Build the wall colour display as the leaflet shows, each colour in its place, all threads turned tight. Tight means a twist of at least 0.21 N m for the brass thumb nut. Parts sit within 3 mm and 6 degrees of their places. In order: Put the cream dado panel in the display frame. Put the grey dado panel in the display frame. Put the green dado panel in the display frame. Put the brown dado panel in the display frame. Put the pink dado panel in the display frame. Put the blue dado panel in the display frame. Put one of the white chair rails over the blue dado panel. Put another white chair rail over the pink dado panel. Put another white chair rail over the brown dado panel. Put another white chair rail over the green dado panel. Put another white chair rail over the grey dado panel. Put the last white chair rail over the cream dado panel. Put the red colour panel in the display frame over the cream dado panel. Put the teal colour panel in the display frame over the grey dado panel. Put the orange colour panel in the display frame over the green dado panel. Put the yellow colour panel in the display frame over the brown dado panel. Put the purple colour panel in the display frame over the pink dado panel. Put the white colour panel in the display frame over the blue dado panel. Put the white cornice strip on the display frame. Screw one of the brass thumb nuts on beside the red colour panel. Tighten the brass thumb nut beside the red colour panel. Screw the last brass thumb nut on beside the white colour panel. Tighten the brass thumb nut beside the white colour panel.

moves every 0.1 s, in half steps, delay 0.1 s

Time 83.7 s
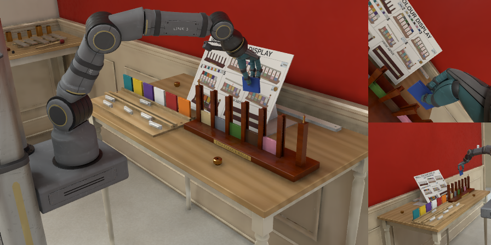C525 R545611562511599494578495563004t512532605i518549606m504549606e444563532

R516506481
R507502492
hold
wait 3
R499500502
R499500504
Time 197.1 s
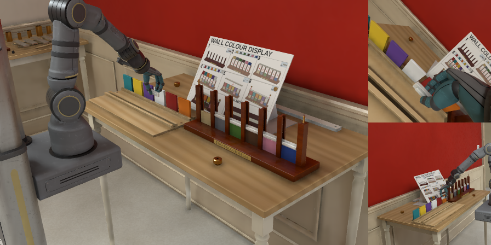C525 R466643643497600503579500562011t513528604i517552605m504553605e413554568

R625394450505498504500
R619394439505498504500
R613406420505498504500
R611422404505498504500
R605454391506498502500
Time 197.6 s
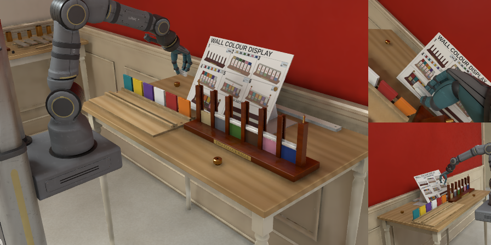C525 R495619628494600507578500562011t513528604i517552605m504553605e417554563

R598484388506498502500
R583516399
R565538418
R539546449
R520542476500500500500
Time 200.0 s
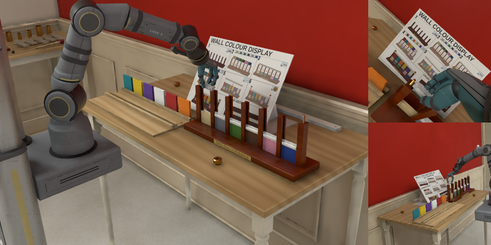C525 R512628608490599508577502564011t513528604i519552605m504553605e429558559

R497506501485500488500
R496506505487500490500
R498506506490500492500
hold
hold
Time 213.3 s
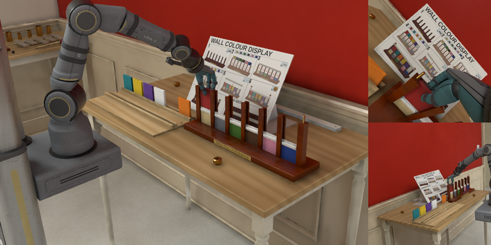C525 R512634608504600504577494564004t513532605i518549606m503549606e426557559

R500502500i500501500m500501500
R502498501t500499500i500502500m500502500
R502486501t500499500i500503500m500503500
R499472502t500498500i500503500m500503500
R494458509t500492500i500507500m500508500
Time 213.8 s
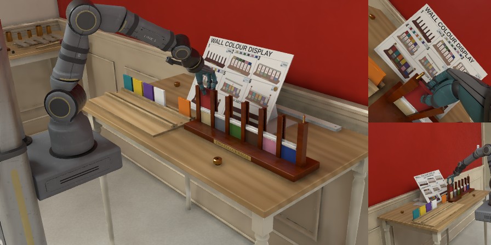C525 R512633608504600504577494564009t512530605i518551606m503551606e426557559

R484452519t500487499i500511499m500512499
R465460546t500484499i499513499m500514499
R444472572m500509500
R424492601499500502500t500493500
R410506619i500501500
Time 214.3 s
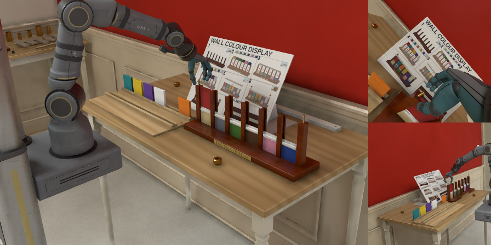C525 R505625616504600504577494564039t512514604i518565605m503566605e420555561

R402518629499500502500
R399522632499500502500
R398522634
R398522634499502502500
R398522634499502502500
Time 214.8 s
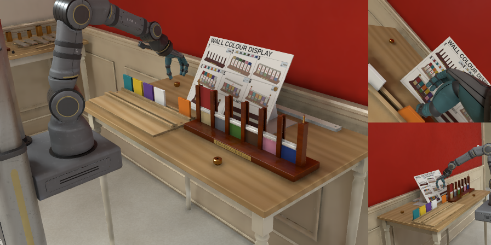C525 R484629644503600503577496564041t512512605i518566605m503566606e417555567

R399522632499502502500
R399522632499502502500
R397522631499500502500
R397520631499500502500
R397520629499500502500
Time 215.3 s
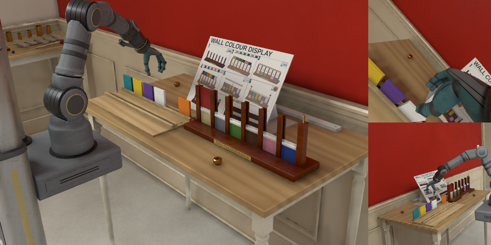C525 R459634676501600501577498563041t512512605i518565605m503566606e422561585

R397520629499502502500
R399522626e491576604
R406524613
R421524596
R443524568
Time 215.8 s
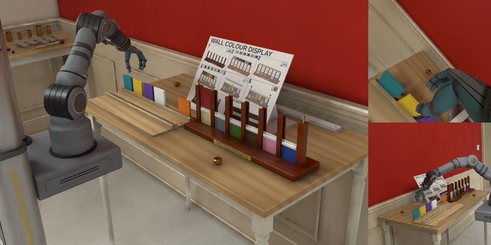C525 R439639701500600500578500562041t512512605i518565605m503566606e420574603

R466520543
R484512519
R495504507
R500500500499500502500
hold
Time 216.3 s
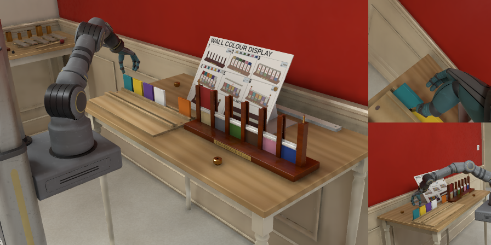C525 R432642708501600501578499563041t512512605i518565605m503566606e417583612

R503500499
hold
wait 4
R503496497
hold
hold
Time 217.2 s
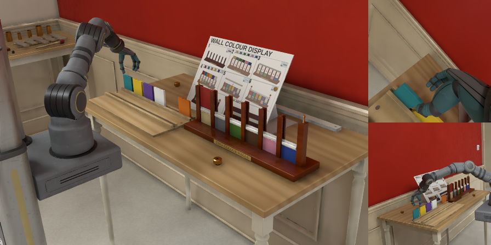C525 R433642708500600500578500562041t512512605i518565605m503566606e417583612

hold
R497502503t501504500i500497500m500496500
R493508506t501509500i500492500m500491500
R489520513t500504500i500496500m500496500
R488532515501500498500t500506499i500497500m500498499
R490542515t500501500i500499500m500497500
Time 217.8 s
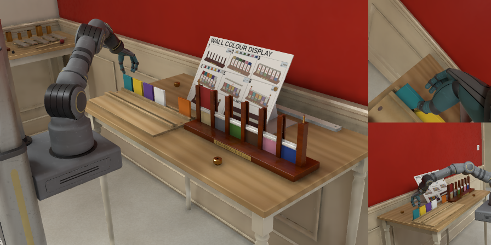C525 R431644710500600500578500562029t513518605i518560605m503560606e416585613

R492544510t500504500i500496500m500495500
R496536505t500503500i500496500
R499526502t500504500i500496500m500496500
Ri500499500m500498500
Rt500506499i500497499m500497499
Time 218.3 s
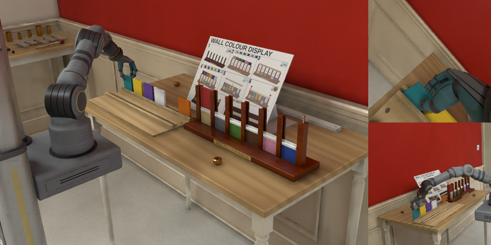C525 R430652712501600500578499562020t513523604i518556605m503555606e415589616

R501500498t500499500i500499500m500499500
Rt500503499i500497499m500498499
Rt500499500i500500501m500501500
Rt500504500i500497500m500497500
Rt499502501i501497500
Ri501497500
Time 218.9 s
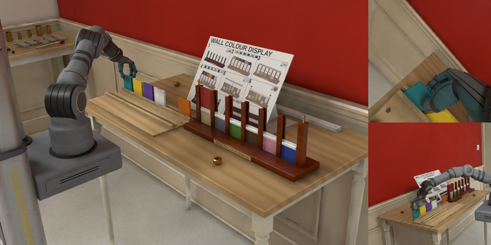C525 R430652712501600500578499562013t513527604i518552605m503552605e415590616

Rt500503500i500497500m500497500
Rt501505500i500497500m500497500
Rt501505500m500496500
Rt501505500i500497500m500496499
Rt501506499m501495499
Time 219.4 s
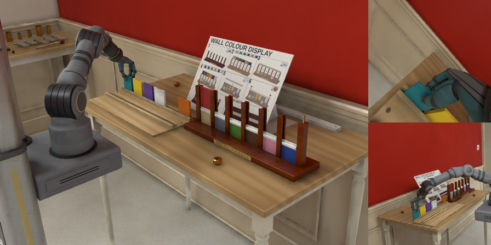C525 R430652712501600500578499562006t513530605i518549605m503548606e415590616

Rt501509498i499497500m501495498
Rt500509498
Rt500509497
Rt499510497i499496499
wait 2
R503488499
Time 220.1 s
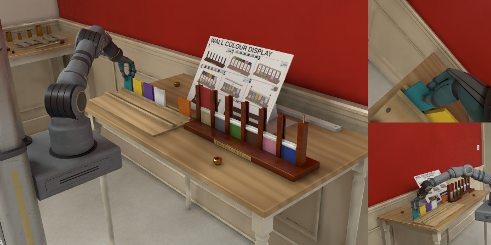C525 R430652712501600500578499563004t513532605i517548606m504548606e415590616

R501476496
R500466489
R498460478
R498454450
R505446422
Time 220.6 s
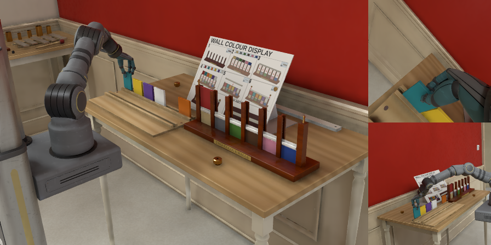C525 R430647710501600500578499563004t513532605i517549606m504548606e415586614

R522438395498500499500
R544432378
R567430374497500497500
R586430375
R602434383495500496500
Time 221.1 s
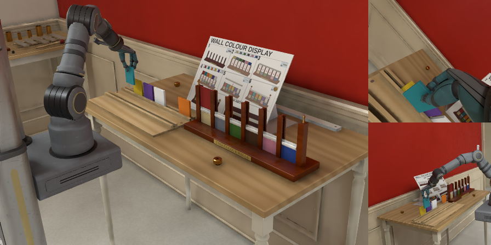C525 R439632684502600500578498563004t513532605i517549606m504548606e416563590

R612438390
R618442396495500496500
R624444398
R625448401497502497500
R627450402497502497500
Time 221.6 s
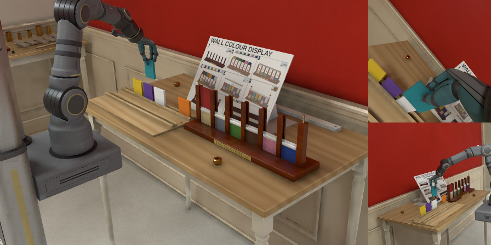C525 R464620661505600498578498563004t513532605i517549606m504548606e414555573

R627454402497500497500
R629458402497500497500
R628462398496500494500
R625466395
R621470389498500495500
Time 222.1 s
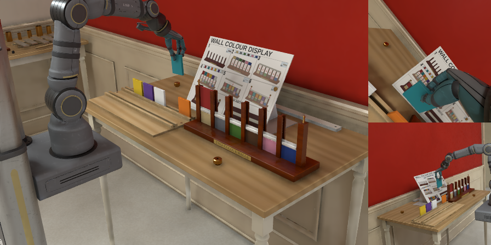C525 R489611642507600496578497563004t513532605i517549606m504548606e415555568

R616474385497500497500
R610480378497500497500
R602486372497500497500
R589496367498500495500
R576504369
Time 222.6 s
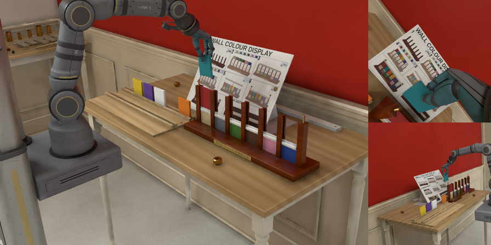C525 R513607616510599495578496563004t513532605i517549606m504548606e420555565

R554516384
R536522409
R518528443
R507528471
R502520490
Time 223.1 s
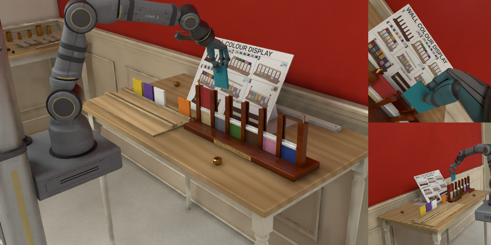C525 R523611595511599494578495563004t513532605i517549606m504548606e424556561

R501510498
hold
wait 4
R499500502
hold
hold
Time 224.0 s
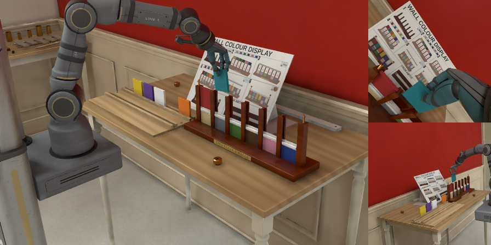C525 R523613594511599494578495563004t513532605i517549606m504548606e424556561

hold
R502500501
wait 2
R500502500499496502500
R499504502500490504500
R499506502500488504500
R500510500
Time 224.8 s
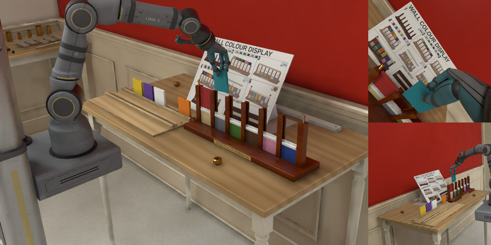C525 R523613595510599494576496565004t513532605i517549606m504548606e425556561

R500510500
R499510504
R499506504502500501500
R502506501507500505500
R505508493512500509500
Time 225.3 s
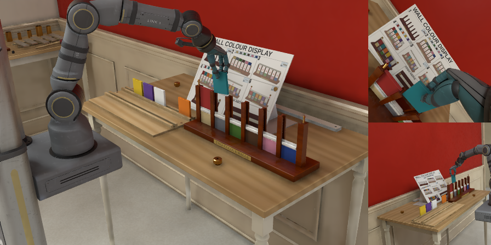C525 R523615595509599495574497567004t513532605i517549606m504548606e425557561

R508508490515500512500
R508506490513500510500
R507504494e514504486
Re508502490
hold
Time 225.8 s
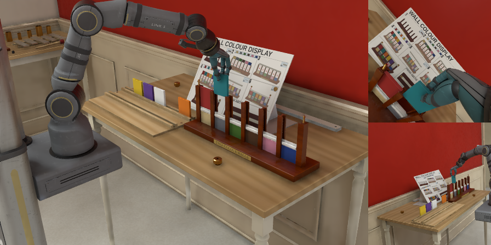C525 R523617594503600503574496567004t513532605i517549606m504548606e429558559

hold
hold
R500506500
R501514498502500501500
R501530498
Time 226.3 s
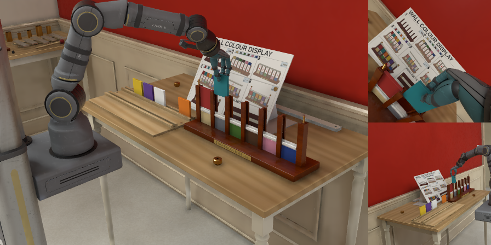C525 R524617594503600504574495567004t513532605i517549606m504548606e429558559

R501544498504500501500
R500558500
R500564500
R500558500
R500546500
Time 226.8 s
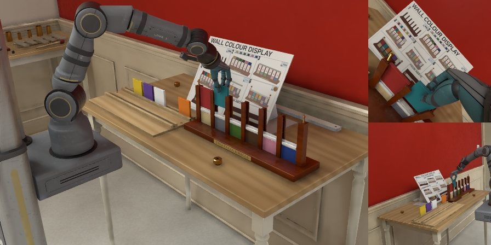C525 R524628593502600505574495567004t512532605i517549606m504548606e431559558

R500532500
R500520500
R500512500
hold
hold
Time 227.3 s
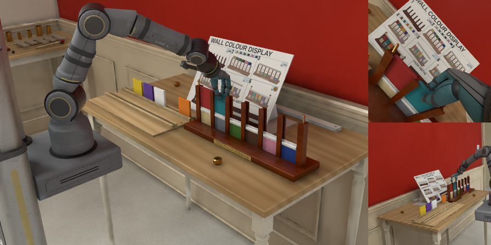C525 R523634593502600505574495567004t512532605i517549606m504548606e434560557

Rt499502499i500497499m500497498
Rt500501500i500499500m500499500
Rt500499500i500501500m500501500
R500498500i500502500m500502500
R500488500t500499500i500502500m500502500
R499476502t500498500i500503500m500503500
R498462506t500494500i500505500m500505500
R491454512t500490499i500509499m500510499
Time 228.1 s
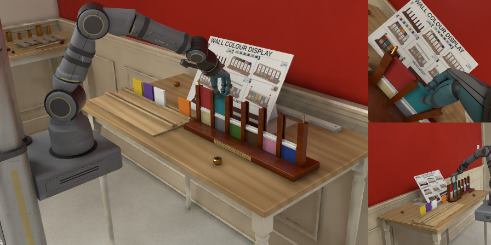C525 R523632594502600505574495567009t512529605i517552606m504551606e433560558

R479458526499502502500t500486499i500513499m500514500
R463470544497502501500t500487499m500512500
R448484567497502501500i501507500m500507500
R435490584497502501500
R428494596497504501500
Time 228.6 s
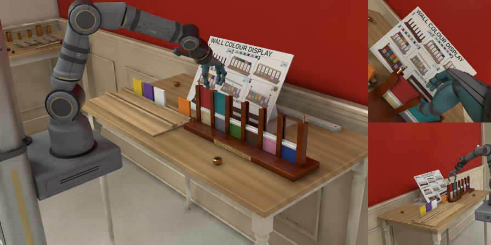C525 R515625604502600504575496566039t512513604i518565605m504566605e425556561

R426496600497504503500
R430502597497504503500
R434512592497504503500
R444532577
R456550562497502501500
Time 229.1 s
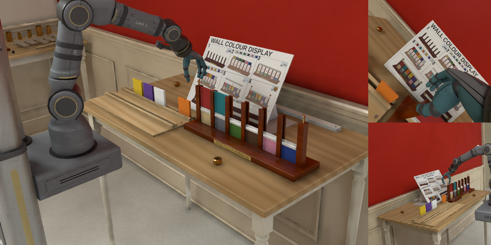C525 R500626625500600501577499563040t512513604i518565605m504566605e419555565

R471570540
R483578528497502501500
R490570513
R498550506
R500526500
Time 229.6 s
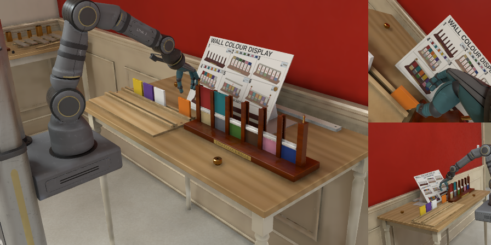C525 R495641630500600500578500562040t512513604i518565605m504566605e423557569

hold
hold
hold
R497504503t501504500i500497500m500497500
R493510506t501509500i500491500m500492500
R489522511t500504500i500496500m500496500
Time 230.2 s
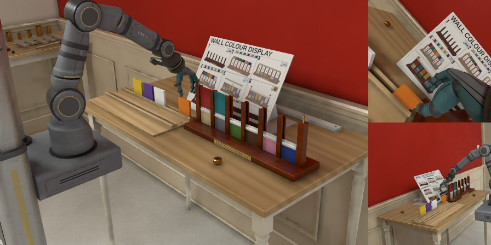C525 R495643631500600500578500563034t513516604i518563606m504563605e424557569

R487532512t500506499i500497499
R487540512t500501500i500497500m500498500
R490544509t500503500i500495500m500495500
R496536505
R499526502t500503500i500497500m500495500
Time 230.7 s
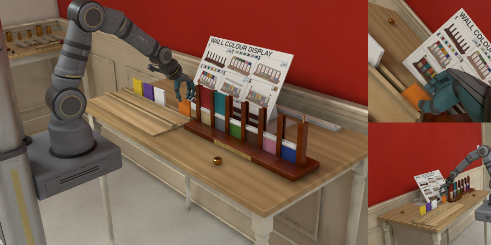C525 R492650633500600500578500563024t513520604i518557605m504558605e425558572

R500514500t500503500i500498500
Rt500501500m500499500
Rt500505499i500495499m500498499
Rt500499500i500499500m499500500
Rt500503499i500498499m500498499
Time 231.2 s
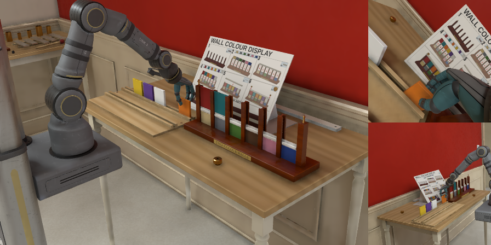C525 R492653633500600500578500563016t513524604i518552605m503554605e426559573

Rt500503501i500497500m500497500
Rt499502501i500497500
Rt499502501i500497500m500497500
Rt500504500i500497500m500497500
Rt500505500i500497500m500497500
Rt501505500i500497500m500497500
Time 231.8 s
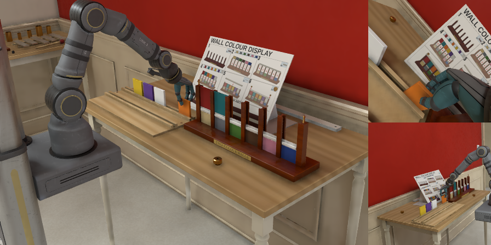C525 R492653633500600500578500563009t512527605i518549605m504550605e426559573

Rt500505500m500497500
R502500501t500507499m500496499
Rt500509498i499497499
Rt500509497m500496498
Rt500510497i499496499m500495498
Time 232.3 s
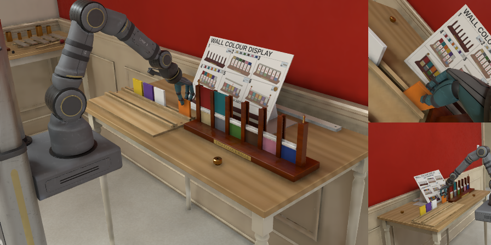C525 R492652633500600500578500563004t512531605i518548605m503548605e426559573

hold
hold
R501488498
R501474498
R504446500
